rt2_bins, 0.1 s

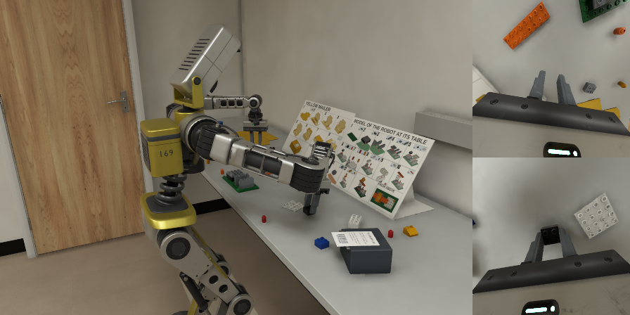R 388 -231 36, -21 0 -98, 1 100 0, 30. L 440 331 112, 0 0 -100, -82 57 0, 24. Base. Camera -290 -1291 644, 34 89 -32, 93 -37 -4

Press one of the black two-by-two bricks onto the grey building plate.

0 125 141 136 128 128 114 255 128 128 128 128 128 128 199 128 128 128
